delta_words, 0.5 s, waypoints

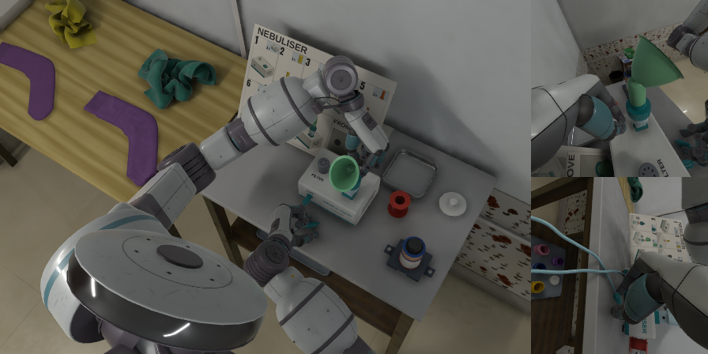R -17 1422 616, 66 71 24, -28 -6 96, 12, tips 20 35 154, 23 81 155, 9 54 91. L 118 1306 716, -18 94 -29, -83 1 56, 0, tips 21 -48 153, 26 -65 155, 9 -54 86. Base. Camera 2220, -8 88 47, 100 9 0

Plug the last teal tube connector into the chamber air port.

R right 1 down 1 near 1 tipaway 0 close 1t504500500i500498500m500500500 L right 0t500499500i500501500m500500500 B499500500
